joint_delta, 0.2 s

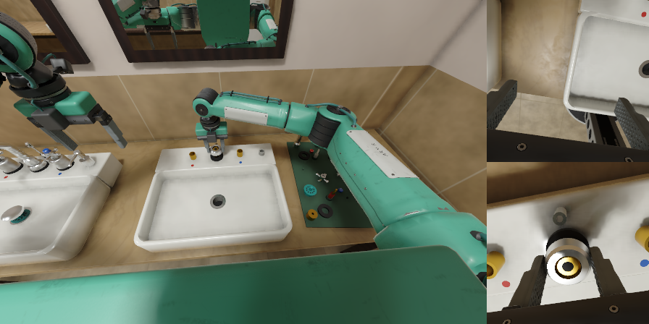R joints 82 6 -86 78 81 -92 71, 608 74 145, 0 0 -100, 1 -100 0, 48. L joints 102 68 -77 122 -73 108 -123, 446 334 351, 0 0 -100, 0 -100 0, 110. Torso joints 644. Base. Camera 132 -3 630, 63 -5 -77, -8 -100 0

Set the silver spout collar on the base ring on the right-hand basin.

R495500498498496504499490 B500500500
